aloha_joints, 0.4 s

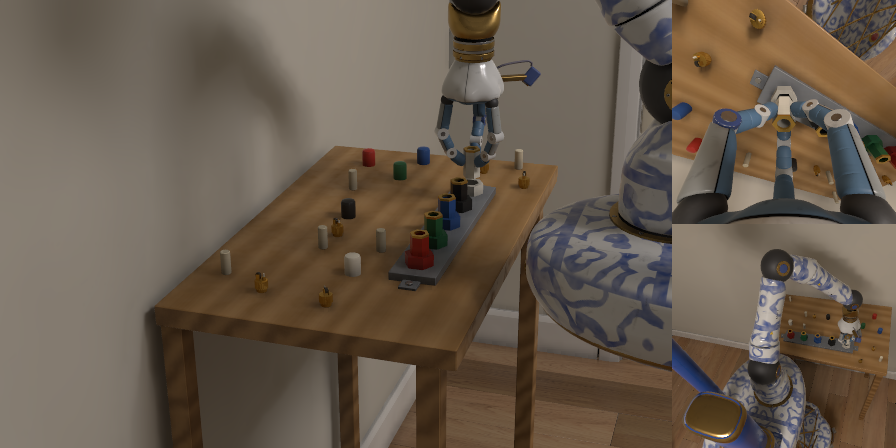R joints 0 33 -46 118 35 43 -159, 376 -243 71, 0 0 -100, -1 100 0, 16, tips 0 -16 146, 14 8 146, -13 8 147. Torso joints 511. Base. Camera -12 1306 625, 34 -86 -38, -93 -35 -3
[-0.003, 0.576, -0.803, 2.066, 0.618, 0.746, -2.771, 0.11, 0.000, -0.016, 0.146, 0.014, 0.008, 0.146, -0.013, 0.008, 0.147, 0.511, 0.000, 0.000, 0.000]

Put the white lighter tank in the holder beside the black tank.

[0.046, 0.573, -0.742, 2.083, 0.627, 0.694, -2.775, 0.01, 0.000, -0.001, 0.138, -0.007, -0.004, 0.133, 0.008, -0.004, 0.133, 0.510, 0.000, 0.000, 0.000]
